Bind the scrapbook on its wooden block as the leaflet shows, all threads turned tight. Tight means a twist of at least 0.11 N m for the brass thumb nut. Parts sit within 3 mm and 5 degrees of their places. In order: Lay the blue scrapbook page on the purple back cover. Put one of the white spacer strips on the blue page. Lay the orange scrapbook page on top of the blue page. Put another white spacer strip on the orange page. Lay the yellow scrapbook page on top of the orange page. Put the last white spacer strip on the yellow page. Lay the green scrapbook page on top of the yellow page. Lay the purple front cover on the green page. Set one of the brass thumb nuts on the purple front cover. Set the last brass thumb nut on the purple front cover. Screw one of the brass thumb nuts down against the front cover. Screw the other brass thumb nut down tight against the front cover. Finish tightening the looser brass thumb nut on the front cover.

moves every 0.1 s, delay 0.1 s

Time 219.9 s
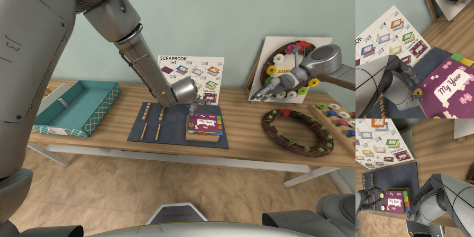C548 R587583358416535458505582557005t516535635i517566635m507547580r489544571e646545278 L520613365502600499477500403028t515471634i525428636m507427635r489457571e460493317 E497548

L497507498501445502500e520531512
L497508497500445502500e511544520
L497507497499448502500e517541514
L498504496500468502500e518525505
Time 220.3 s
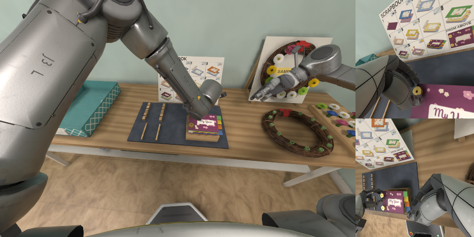C548 R587583358416535458505582557005t516535635i517566635m507547580r489544571e646545278 L520616365502600500555499417028t515471634i525428636m507427635r489457571e468503320 E497548

L500501496500488502500
L499499498
hold
hold
